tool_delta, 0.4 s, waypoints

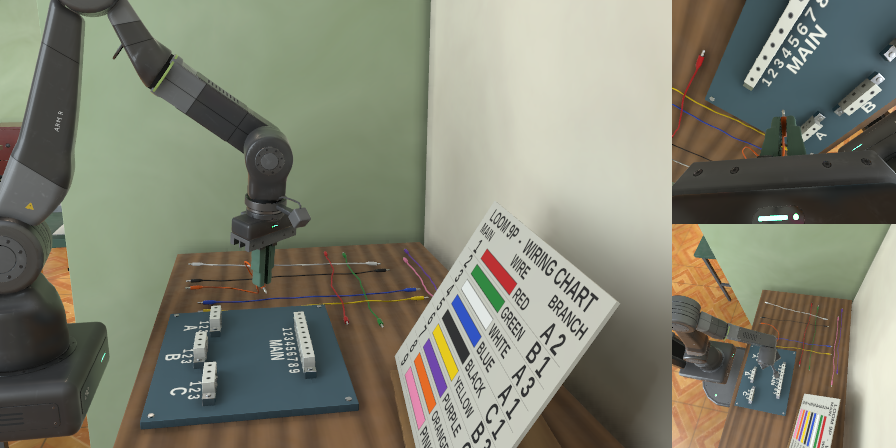R -132 364 1037, -10 98 14, -65 5 -76, 6. Base. Camera 479, 0 25 97, 100 1 0

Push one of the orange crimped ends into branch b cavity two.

R498595502521460544494 B500500500
